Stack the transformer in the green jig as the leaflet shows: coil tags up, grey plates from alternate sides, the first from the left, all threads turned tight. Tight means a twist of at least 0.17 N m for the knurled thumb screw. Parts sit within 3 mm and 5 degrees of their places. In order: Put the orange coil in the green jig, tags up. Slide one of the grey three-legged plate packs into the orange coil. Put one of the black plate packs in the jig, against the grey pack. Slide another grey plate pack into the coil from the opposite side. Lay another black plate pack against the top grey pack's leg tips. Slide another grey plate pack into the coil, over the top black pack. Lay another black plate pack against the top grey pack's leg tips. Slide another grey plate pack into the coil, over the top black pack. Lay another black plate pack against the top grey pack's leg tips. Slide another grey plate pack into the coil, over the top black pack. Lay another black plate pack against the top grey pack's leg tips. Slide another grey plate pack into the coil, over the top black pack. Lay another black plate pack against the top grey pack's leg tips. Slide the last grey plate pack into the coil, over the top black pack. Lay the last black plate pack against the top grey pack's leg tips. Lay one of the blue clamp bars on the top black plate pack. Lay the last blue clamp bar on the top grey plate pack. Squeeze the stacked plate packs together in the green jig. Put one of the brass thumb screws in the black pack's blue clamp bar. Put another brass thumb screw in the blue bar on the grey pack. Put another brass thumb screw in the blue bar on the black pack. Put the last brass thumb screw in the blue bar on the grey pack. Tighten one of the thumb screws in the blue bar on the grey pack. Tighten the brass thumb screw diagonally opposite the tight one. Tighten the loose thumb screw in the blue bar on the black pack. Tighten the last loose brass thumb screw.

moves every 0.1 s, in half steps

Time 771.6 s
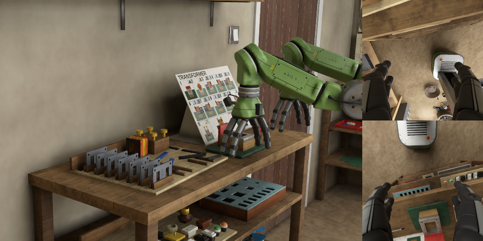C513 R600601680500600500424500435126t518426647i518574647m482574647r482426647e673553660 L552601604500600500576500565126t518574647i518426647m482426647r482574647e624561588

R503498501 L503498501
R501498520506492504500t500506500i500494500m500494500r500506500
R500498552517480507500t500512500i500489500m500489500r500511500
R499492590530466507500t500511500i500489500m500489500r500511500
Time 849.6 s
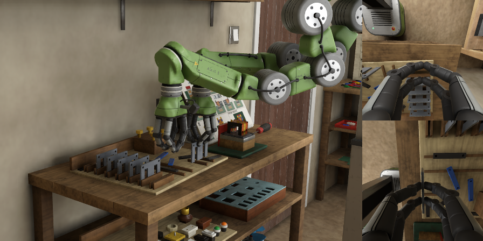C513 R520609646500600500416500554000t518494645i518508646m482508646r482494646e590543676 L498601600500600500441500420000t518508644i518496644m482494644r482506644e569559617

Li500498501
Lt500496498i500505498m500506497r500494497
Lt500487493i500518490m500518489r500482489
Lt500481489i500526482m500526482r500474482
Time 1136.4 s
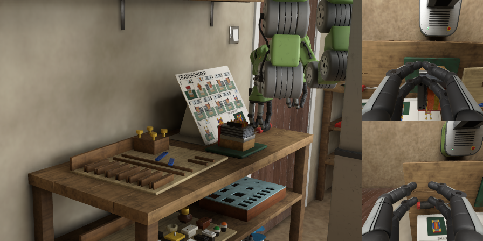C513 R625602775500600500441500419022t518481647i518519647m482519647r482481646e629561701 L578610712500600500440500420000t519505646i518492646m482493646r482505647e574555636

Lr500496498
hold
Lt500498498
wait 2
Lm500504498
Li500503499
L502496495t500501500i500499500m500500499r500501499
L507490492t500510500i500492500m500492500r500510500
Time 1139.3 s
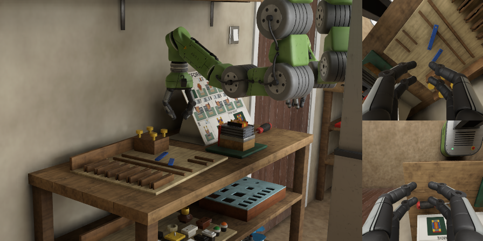C513 R625602775500600500441500419022t518481647i518519647m482519647r482481646e629560701 L503594679501600500402501482024t519520647i518480647m482480647r482520647e549556623

L430566477502542504500
L445578481502542504500
L461578486502540504500
L475572490501534502500
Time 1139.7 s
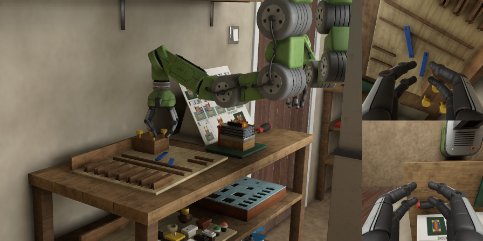C513 R625602775500600500441500419022t518481647i518519647m482519647r482481646e629560701 L488612675502600500402502518024t519520647i518480647m482480647r482520647e543564623

L488556495501524502500
L495536496502514504500
L501518497
L502506499501502502500
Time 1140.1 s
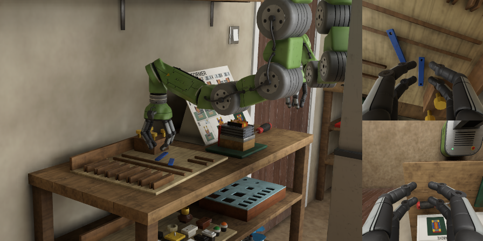C513 R625602775500600500441500419022t518481647i518519647m482519647r482481646e629560701 L486621674501600500405501530024t519520647i518480647m482480647r482520647e542569623

L501500497
hold
hold
L502504499
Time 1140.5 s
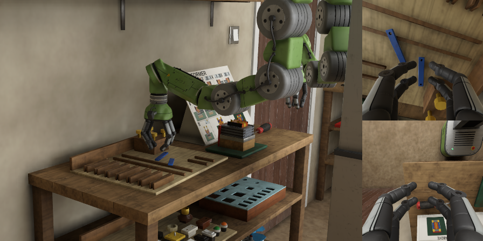C513 R625602775500600500441500419022t518481647i518519647m482519647r482481646e629560701 L486621674500600500405500531024t519520647i518480647m482480647r482520647e543569623

L504508498
L504514498
L503518496500502500500
L501522497
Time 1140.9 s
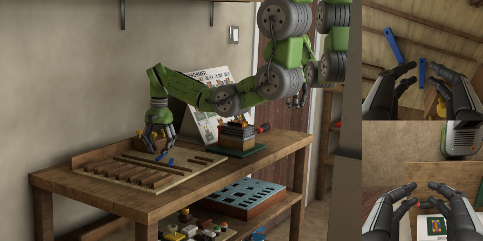C513 R625602775500600500441500419022t518481647i518519647m482519647r482481646e629560701 L486624674501600500405501531024t519520647i518480647m482480647r482520647e543570623

L501524497499500503500
L502520499
L503516496
L502508499
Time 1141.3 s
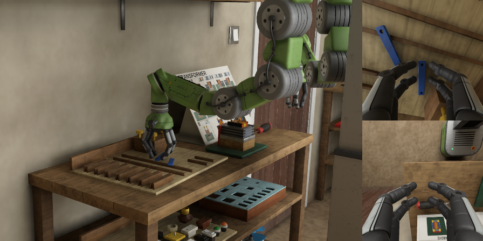C513 R625602775500600500441500419022t518481647i518519647m482519647r482481646e629560701 L486629674500600500405500531024t519520647i518480647m482480647r482520647e544572622

L501506497
hold
hold
Lt500497500i500504500m500503500r500497500
Lt500495500i500506500m500505500r500495500
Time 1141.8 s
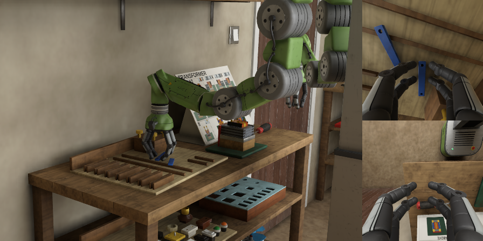C513 R625602775500600500441500419022t518481647i518519647m482519647r482481646e629560701 L486629674500600500405500531023t519519647i518480647m482480647r482520647e544572622

Lt500495500m500505500r500495500
Lt500495500i500506500m500505500r500495500
Lt500495500i500506500m500505500r500495500
Lt500497500i500503500m500505500r500495500
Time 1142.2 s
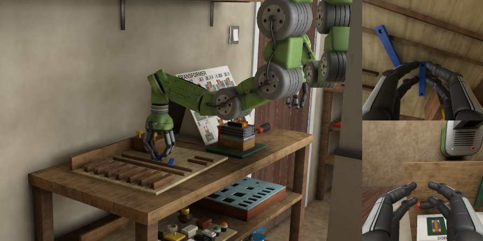C513 R625602775500600500441500419022t518481647i518519647m482519647r482481646e629560701 L486629674500600500405500531012t519514647i518485647m482485647r482514647e544572622

Lt500499499m500502499r500499499
Lt500493497i500511495m500510496r500491496
hold
Li500510496
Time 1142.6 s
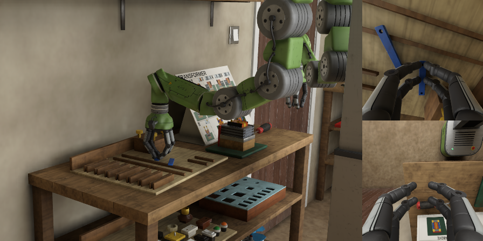C513 R625602775500600500441500419022t518481647i518519647m482519647r482481646e629560701 L486629674499600500405499531001t519508645i518491645m482490645r482510645e544572622

Lr500494498
Lt500497499i500508497m500507497r500492497
Lt500496498i500509496m500508496r500491496
L501504497t500495498i500510496m500510496r500490496
L501498497t500494497i500512495m500511495r500488495
L501490497t500493497i500513494m500512494r500487494
L501476497i500514494m500513494r500486494
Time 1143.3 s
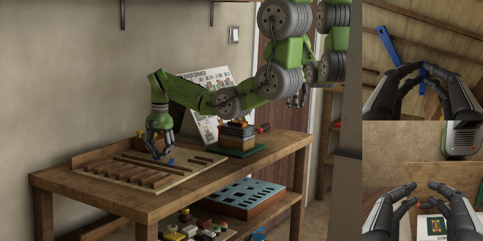C513 R625602775500600500441500419022t518481647i518519647m482519647r482481646e629560701 L486628674500600500405500531001t519508645i518491645m482491645r482510645e544572622

L504462498t500491496i500515493m500515493r500484493
L510446502502494499500i500517492m500516492r500483492
L519434506502488499500t500489495i500517491m500517492r500482491
L535432511499482498500t500489494i500519491m500518491r500480490
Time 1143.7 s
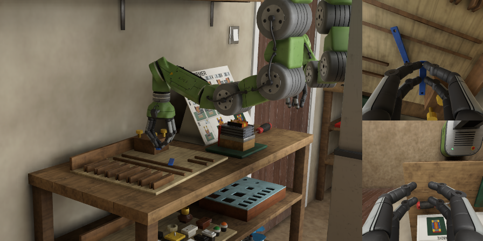C513 R625602775500600500441500419022t518481647i518519647m482519647r482481646e629560701 L488617675499600500404499527001t519508645i518491645m482491645r482511646e544568623

L550434519499478498500t500488493i500520490m500519490r500479489
L567440526499472498500t500487493i500521489m500520489r500478488
L582446532499468498500t500486493i500522488m500521488r500477488
L591454537499468498500t500485492i500523487m500523487r500476487
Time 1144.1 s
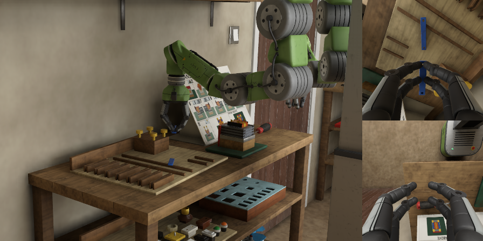C513 R625602775500600500441500419022t518481647i518519647m482519647r482481646e629560701 L502604681499600500400499507001t519508645i518491645m482491645r482511646e550561623

L593460537498468496500i500524486r500474486
L595466537498468496500t500484491i500525485m500525486r500473485
L595470537499468498500t500483490i500527484m500526485r500472484
L596474538499468498500t500482490i500528483m500527484r500471483e527476513
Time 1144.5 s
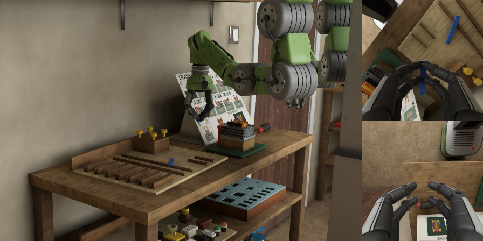C513 R625602775500600500441500419022t518481647i518519647m482519647r482481646e629560701 L523597689500600499402500483001t519508645i518491645m482491645r482511646e558554624

L599476539498468496500e525482519
Re499504503 L599478539499468498500e524486521
L599478539501468497500e525484523
L599482539501468497500e524486526
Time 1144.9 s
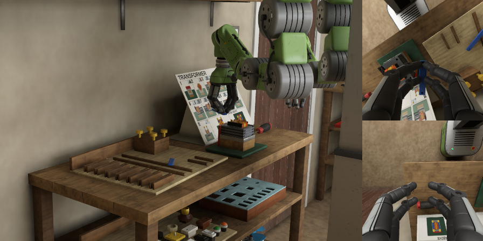C513 R625602775500600500441500419022t518481647i518519647m482519647r482481646e629560701 L545592699501600498409500459001t519508645i518491645m482491645r482511646e564550628

L599486539501468497500e526488529
L599492539499468498500
L595498541499468498500
L585516539501468497500
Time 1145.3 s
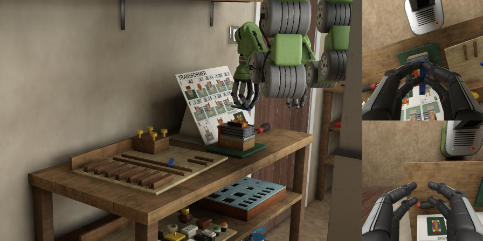C513 R625602775500600500441500419022t518481647i518519647m482519647r482481646e629560701 L566590708501600497422499438001t519508645i518491645m482491645r482511646e570547635

L570532536502468499500
L547542525502472499500
L526548516502478499500
L509542509502484499500
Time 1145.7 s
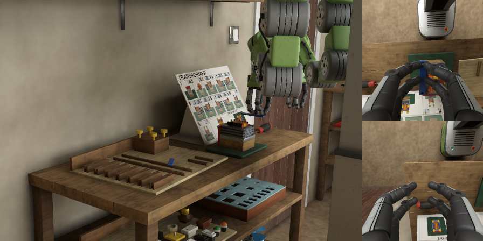C513 R625602775500600500441500419022t518481647i518519647m482519647r482481646e629560701 L577599715502600497436499423001t519508645i518491645m482491645r482511646e574549640

L498530501502490499500
L495514498502494499500
L498504496
hold
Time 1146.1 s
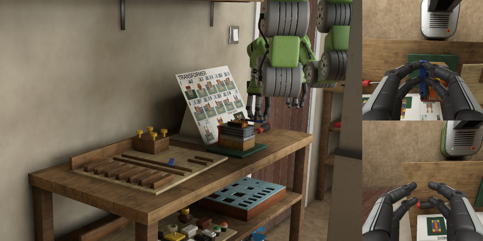C513 R625602775500600500441500419022t518481647i518519647m482519647r482481646e629560701 L577604715503600498441500419001t519508645i518491645m482491645r482511646e574551640

hold
hold
L498500496
L497502495501500502500
L497504495499502503500
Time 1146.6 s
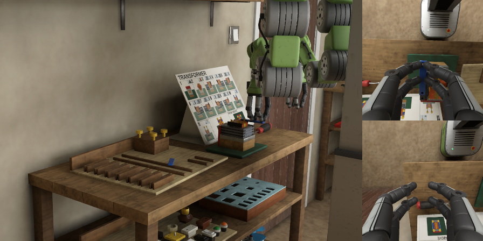C513 R625602775500600500441500419022t518481647i518519647m482519647r482481646e629560701 L577604715502600498441500419001t519508645i518491645m482491645r482511646e574551640

L498506492497502504500
L498508492
L497508495499500503500
L498506496
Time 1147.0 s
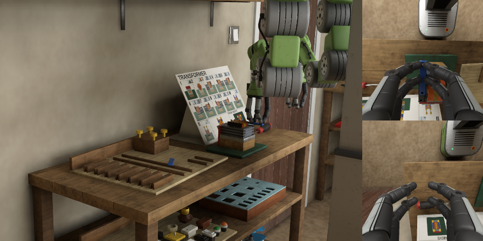C513 R625602775500600500441500419022t518481647i518519647m482519647r482481646e629560701 L576606714500600496440497420001t519508645i518491645m482491645r482511646e574552640

L500504496501500502500
hold
hold
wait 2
Lt500488493i500520489m500519489r500479488
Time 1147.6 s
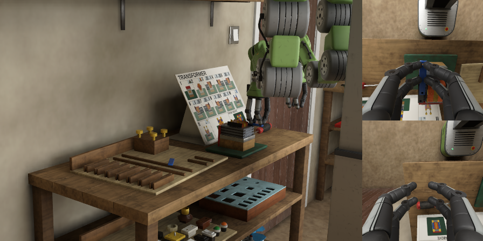C513 R625602775500600500441500419022t518481647i518519647m482519647r482481646e629560701 L576607714499600497440497420001t519508645i518491645m482491645r482511646e574552639

Lt500500499i500504497m500504497r500494497
Lt500508501i500493501m500493501r500505500
Lt500510502i500490502m500491502r500507501
Li500490502m500490502r500508501
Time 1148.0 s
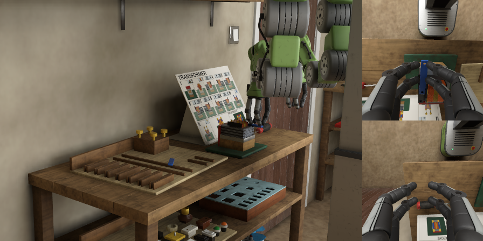C513 R625602775500600500441500419022t518481647i518519647m482519647r482481646e629560701 L576607714499600497440497420012t519515646i518487646m482487646r482514646e574552639

Lt500503501i500495501m500495501r500504501
Li500499500m500499500
hold
L504498494
L509496491
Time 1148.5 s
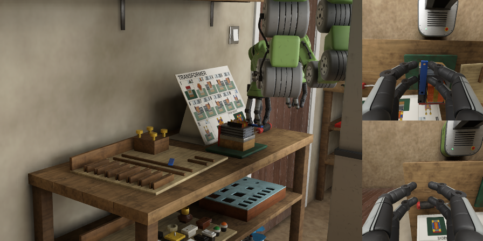C513 R625602775500600500441500419022t518481647i518519647m482519647r482481646e629560701 L577606714499600497440497420020t519518647i518482647m482482647r482518647e574552639

L519496484502500499500
L527496475
L535500468504498500500
L537502467
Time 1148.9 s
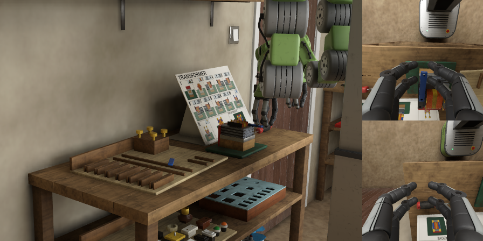C513 R625602775500600500441500419022t518481647i518519647m482519647r482481646e629560701 L583606709500600499441499419020t519518647i518482647m482482647r482518647e576554634

L530506471502500499500
L521510480
L512512489
L504508495
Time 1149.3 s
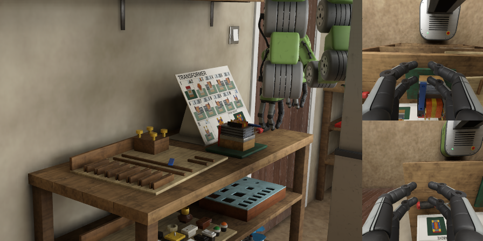C513 R625602775500600500441500419022t518481647i518519647m482519647r482481646e629560701 L587608705500600500441500420020t519518647i518482647m482482647r482518647e577555630

L501504497
hold
hold
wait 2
Lt500494500i500505500m500505500r500495500
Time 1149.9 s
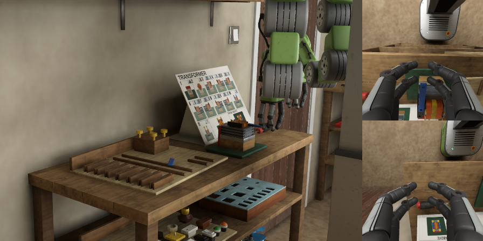C513 R625602775500600500441500419022t518481647i518519647m482519647r482481646e629560701 L587609705500600499441500420020t519518647i518482647m482482647r482518647e577555630

hold
Lt500494500i500505500m500505500r500495500
Lt500494500i500505500m500506500r500495500
Lt500494500i500505500m500505500r500495500
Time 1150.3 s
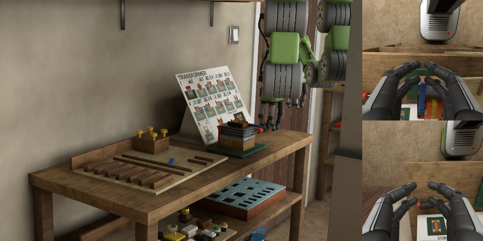C513 R625602775500600500441500419022t518481647i518519647m482519647r482481646e629560701 L587609705500600499441500420004t519509647i518489647m482489647r482511647e577555630

Lt500494500i500505500m500506500r500495500
Li500505500m500506500r500495500
Lt500498499i500502499m500502499r500498499
L498500496t500492496i500511495m500510495r500490495
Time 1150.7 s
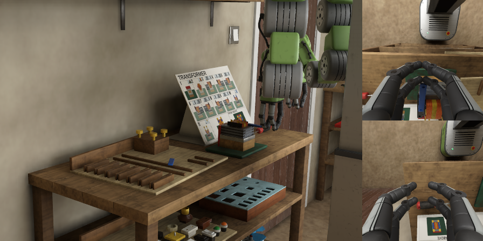C513 R625602775500600500441500419022t518481647i518519647m482519647r482481646e629560701 L587609705500600499441500420000t519505647i518492647m482493647r482508647e577555630

L496500497t500490495i500514494m500512494r500487494
L495498498t500496498i500506498m500505498r500495498
L491498500502500499500i500506498
L490498503
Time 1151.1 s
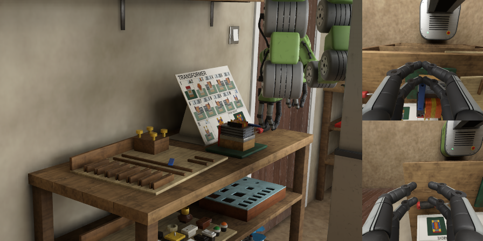C513 R625602775500600500441500419022t518481647i518519647m482519647r482481646e629560701 L586609706500600500441500420000t519505647i518493647m482494646r482506646e576555630

L490500503i500505498
L490498503
L491498505t500497498
L491498505m500504498r500496498
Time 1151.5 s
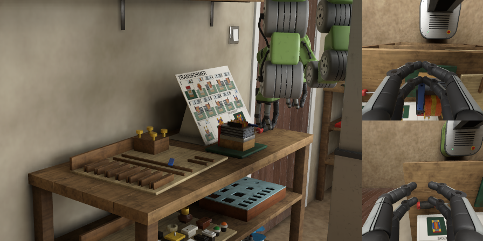C513 R625602775500600500441500419022t518481647i518519647m482519647r482481646e629560701 L583609707501600500441500420000t519505646i518493647m482494646r482507646e576555631

L491498505
L493500504
L493498504
L493498504
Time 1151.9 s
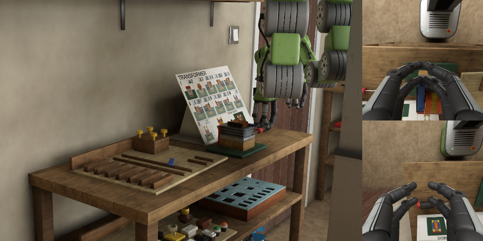C513 R625602775500600500441500419022t518481647i518519647m482519647r482481646e629560701 L581609709500600500441500420000t519505646i518493647m482494646r482507646e575555632

L491498505i500504498
L491498505
L492498506
L494500505
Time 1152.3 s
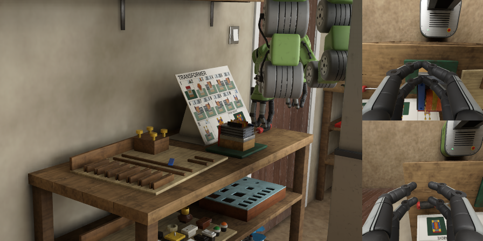C513 R625602775500600500441500419022t518481647i518519647m482519647r482481646e629560701 L579609711500600500441500420000t519505646i518493646m482494646r482507646e575555634

L493500504
L493498504
L495498503t500497498
Lr500497498
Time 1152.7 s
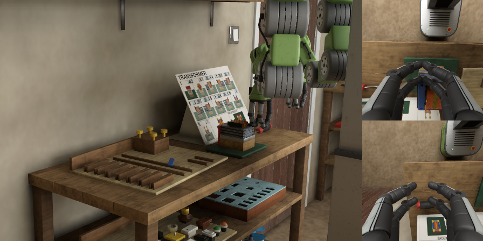C513 R625602775500600500441500419022t518481647i518519647m482519647r482481646e629560701 L578609712500600500441500420000t519505646i518493646m482494646r482507646e574555635

Lm500503498
Lt500497499
Lr500496499
hold
Lt500497499
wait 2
L505494493t500499499i500502499m500502499r500498499
L510490488501498502500t500506500i500496500m500496500r500504500
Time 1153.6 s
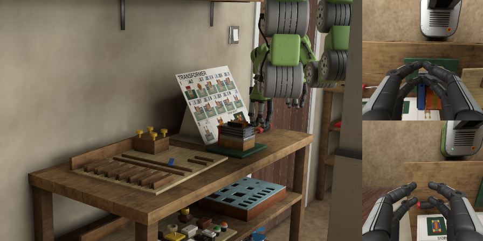C513 R625602775500600500441500419022t518481647i518519647m482519647r482481646e629560701 L579608711500600500441500419000t519506646i518492646m482493646r482507646e574555635

L515482481501496502500t500514500i500488501m500488501r500512501
L515476472500492500500t500515500i500486501m500486501r500514501
L500476462497480499500
L478480453496466500500t500503500i500495500e492502471
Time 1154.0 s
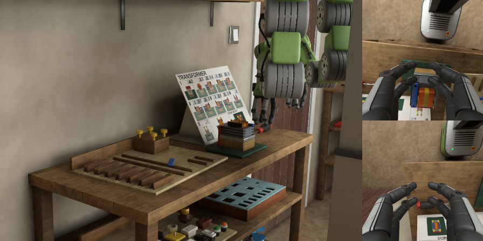C513 R625602775500600500441500419022t518481647i518519647m482519647r482481646e629560701 L580604705500600500451500413026t519521646i518479647m482480647r482520647e575553629

L450488447494452501500
L428496447492442502500
L413504448492436502500i500501500m500501500r500499500
L406510452493436504500m500501500r500499500
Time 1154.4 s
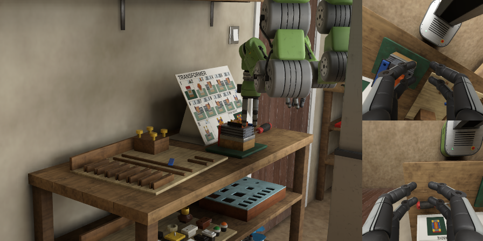C513 R625602775500600500441500419022t518481647i518519647m482519647r482481646e629560701 L563603693500600495493495400026t519521646i518479647m482479647r482521647e571552621

L404510453493436504500t500499501
L405510454492436502500
L403512455492434502500t500499500
L401514456491434505500
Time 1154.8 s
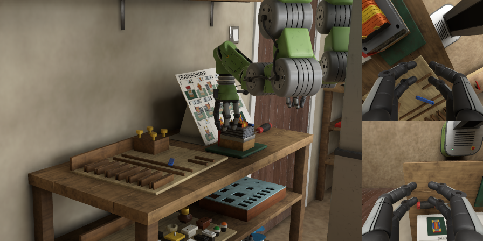C513 R625602775500600500441500419022t518481647i518519647m482519647r482481646e629560701 L542606684503599490541490410025t519520647i518480647m482480647r482520647e566554618

L404514457493436504500
L404516457493436504500
L404518457493436504500
L404520457493436504500
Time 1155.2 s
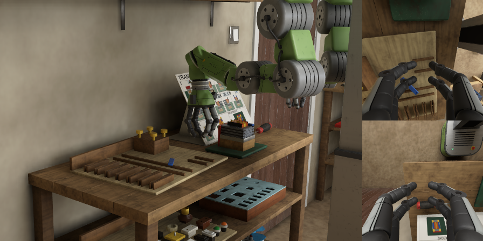C513 R625602775500600500441500419022t518481647i518519647m482519647r482481646e629560701 L521610675508599487579486441024t519520647i518480647m482480647r482520647e559553618

L405524459493436504500
L407528460494436505500
L421530464494444505500
L435530470496452505500
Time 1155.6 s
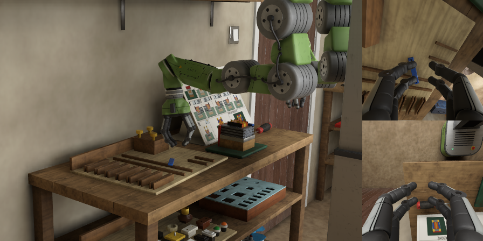C513 R625602775500600500441500419022t518481647i518519647m482519647r482481646e629560701 L502617667513598486597485483024t519520647i518480647m482480647r482520647e549552620

L456526480497466504500
L476518488497480504500
L490508494499490503500
L499502498
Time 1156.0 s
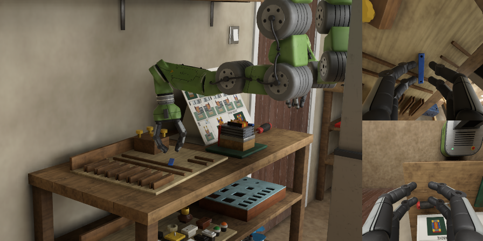C513 R625602775500600500441500419022t518481647i518519647m482519647r482481646e629560701 L497620665514598487599486498024t519520647i518480647m482480647r482520647e545553621

hold
hold
hold
L502504499501502502500
L503508501500502504500
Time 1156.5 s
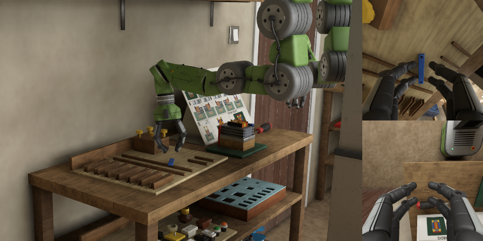C513 R625602775500600500441500419022t518481647i518519647m482519647r482481646e629560701 L497620665513598487599487497024t519520647i518480647m482480647r482520647e546554621

L504514500501500506500
L504520500502500508500
L503522501502502508500
L503524501501502506500
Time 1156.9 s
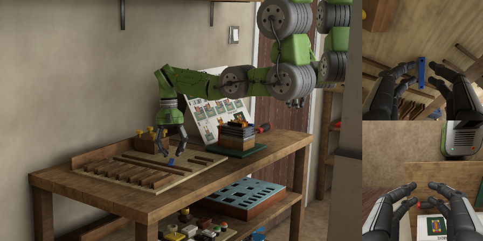C513 R625602775500600500441500419022t518481647i518519647m482519647r482481646e629560701 L498625666507599487600492496024t519520647i518480647m482480647r482520647e548557620

L503520501502500504500
L502518499
L501510497
L501506497
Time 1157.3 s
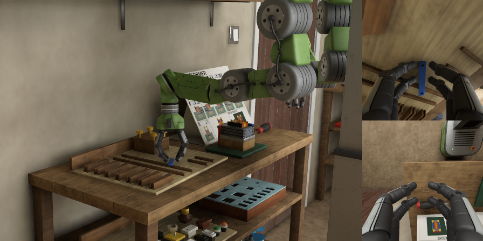C513 R625602775500600500441500419022t518481647i518519647m482519647r482481646e629560701 L498629666506599488600494496024t519520647i518480647m482480647r482520647e549559620

hold
hold
hold
Lt500495500i500505500m500505500r500495500
hold
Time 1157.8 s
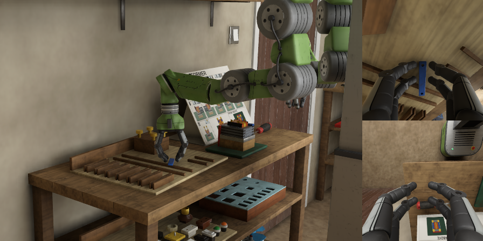C513 R625602775500600500441500419022t518481647i518519647m482519647r482481646e629560701 L498629666506599488600494496022t519519647i518481647m482481647r482519647e549559620

Lt500495500i500505500m500505500r500495500
Lt500495500i500505500m500505500r500495500
Lt500495500i500505500m500505500r500495500
Lt499500500i500502500m500503500r500494500
